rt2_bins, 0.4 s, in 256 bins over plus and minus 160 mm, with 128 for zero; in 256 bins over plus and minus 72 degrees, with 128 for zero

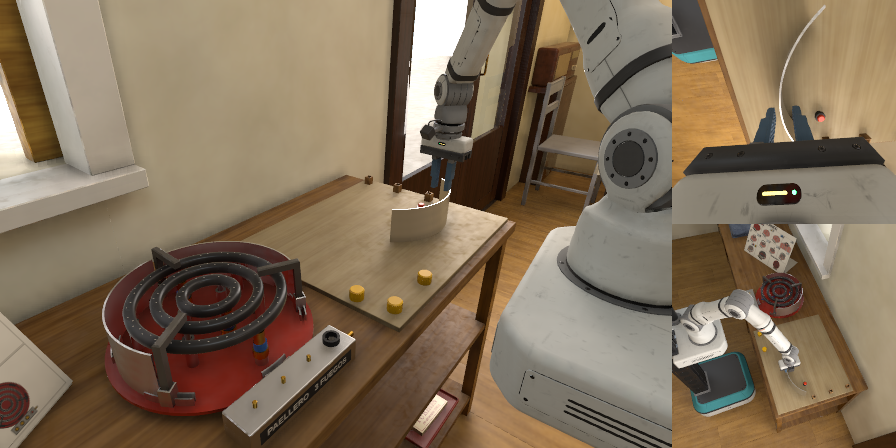R 458 -347 145, 0 1 -100, 100 -7 0, 24. Base. Camera 96 593 535, 52 -72 -46, -81 -59 0

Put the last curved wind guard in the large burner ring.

0 125 122 119 128 129 130 200 128 128 128
